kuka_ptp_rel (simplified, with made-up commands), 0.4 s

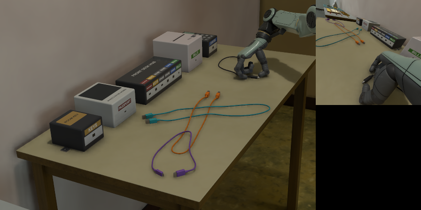R joints 81 38 44 39 -96 -77, 295 -498 -1, -2 36 -93, 100 4 0, 27, tips 22 24 129, 22 89 130, 8 52 90, -14 48 80. Torso joints 674. Base. Camera 941 1376 805, -12 -90 -42, -99 16 -5

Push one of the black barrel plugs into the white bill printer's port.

PTP_REL {A1 0.00, A2 0.17, A3 -0.73, A4 -0.04, A5 0.42, A6 -0.34}
GRIP(18.9)
SET_thumb({thumb_x 0.4, thumb_y 5.5, thumb_z 0.1})
SET_index({index_x 1.3, index_y -7.8, index_z -0.3})
